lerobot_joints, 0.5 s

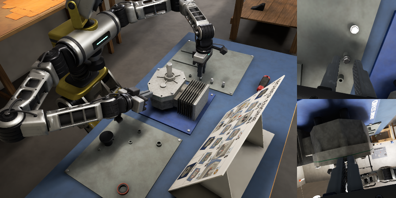R joints 94 71 -107 126 -36 25 112, 378 -89 934, 18 91 -37, -98 20 0, 5. L joints 100 41 -103 89 -82 84 44, 493 203 871, -1 0 -100, -6 -100 0, 24. Torso joints 314. Base. Camera 770 -687 1577, -40 61 -68, 87 49 -7
{"right_j1.pos": 94.0, "right_j2.pos": 71.5, "right_j3.pos": -106.6, "right_j4.pos": 126.2, "right_j5.pos": -35.6, "right_j6.pos": 25.0, "right_j7.pos": 112.2, "right_grip.pos": 5, "left_j1.pos": 100.1, "left_j2.pos": 40.6, "left_j3.pos": -102.5, "left_j4.pos": 89.2, "left_j5.pos": -81.9, "left_j6.pos": 84.4, "left_j7.pos": 44.2, "left_grip.pos": 22, "t1.pos": 314.4, "forward.pos": 0.0, "left.pos": 0.0, "turn_left.pos": 0.0}

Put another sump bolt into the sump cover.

{"right_j1.pos": 94.0, "right_j2.pos": 70.9, "right_j3.pos": -106.7, "right_j4.pos": 126.2, "right_j5.pos": -35.8, "right_j6.pos": 24.7, "right_j7.pos": 112.4, "right_grip.pos": 7, "left_j1.pos": 99.3, "left_j2.pos": 40.6, "left_j3.pos": -102.8, "left_j4.pos": 89.4, "left_j5.pos": -82.6, "left_j6.pos": 83.5, "left_j7.pos": 44.3, "left_grip.pos": 22, "t1.pos": 314.4, "forward.pos": 0.2, "left.pos": 0.0, "turn_left.pos": 0.0}
